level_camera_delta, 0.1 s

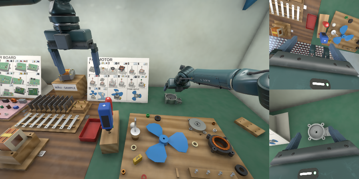R 246 389 608, 2 79 61, 100 -1 -2, 94. L -183 149 350, 0 100 0, 100 0 -5, 110. Base. Camera 495, 0 54 84, 100 0 0

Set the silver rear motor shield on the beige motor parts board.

R503521518505515500500 L500500500
